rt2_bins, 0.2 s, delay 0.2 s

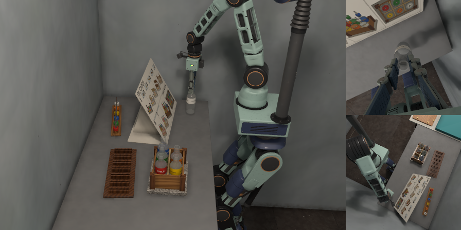R 309 -210 156, 0 0 -100, -21 -98 0, 22. Base. Camera 347 1666 1110, 3 -86 -51, -100 -5 4

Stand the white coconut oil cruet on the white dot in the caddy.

0 139 164 133 129 128 145 255 128 128 128
